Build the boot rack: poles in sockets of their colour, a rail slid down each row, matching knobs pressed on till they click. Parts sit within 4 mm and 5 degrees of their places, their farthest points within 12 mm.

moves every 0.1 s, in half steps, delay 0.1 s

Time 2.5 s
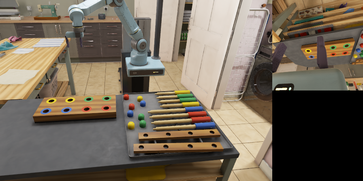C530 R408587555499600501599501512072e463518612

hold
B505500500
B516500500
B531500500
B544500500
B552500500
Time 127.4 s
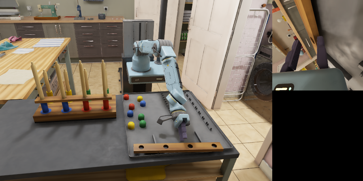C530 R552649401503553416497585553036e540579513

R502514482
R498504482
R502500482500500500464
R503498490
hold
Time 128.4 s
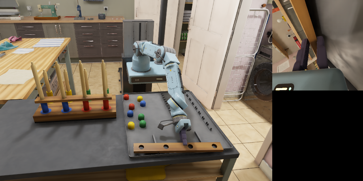C530 R552650397503553415497585553018e544586513

R495448509
R488420517
R477406522500502498500
R467398526
R459404527498500500500
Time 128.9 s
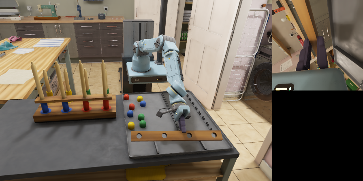C530 R548629402503553415498585553013e541566518

R455404527
R454404529498498500500
R458402529
R456404529498500500500
R457406527
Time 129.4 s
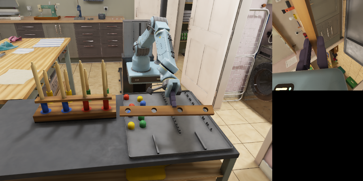C530 R536602410504551414497586551013e530544528

R455406527498500500500
R459406527e477444544
R456404529498500500500e477448546
R452404531498500500500e479450546
R450410532496498500500e477454546
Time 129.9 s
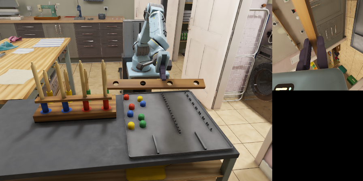C530 R524576418504549413497587549013e525529540

R441420537e466456546
R433426542496500500500e454458551
R428440546494500499500
R420450551494500499500
R415464555494498499500e435466555
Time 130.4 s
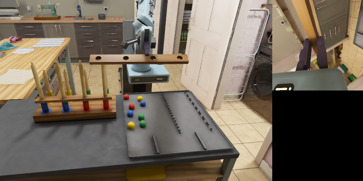C530 R505558430504545411497589545013e511517554

R413476556494498499500e441472554
R413488556494500499500e450478551
R417496553494498499500e454482545
R417498553494498499500
R409500558494500499500
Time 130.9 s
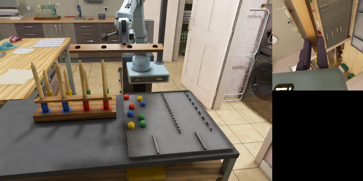C530 R482555445506540409498592540013e498511568

R410500560492498499500
R411500558492498501500
R407502558492500501500
R409508558492500499500
R413518556490498499500
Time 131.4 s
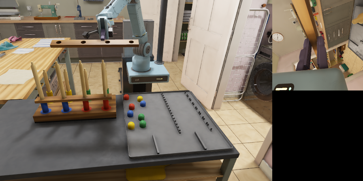C530 R458555462507533406497594533013e491509576

R413530556488498499500
R420544551486498498500
R424556548486498498500
R433568542484498498500
R441580537482496498500
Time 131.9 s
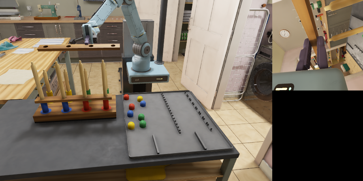C530 R437568476510520403498598520013e478513576

R448584532482496498500
R452588531484498498500
R467574522488498499500
R482560512
R494534503498500500500
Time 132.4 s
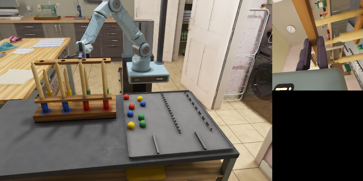C530 R427589483512508401499600508013e460524571

R500512502
hold
R500500500
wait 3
R502498500
hold
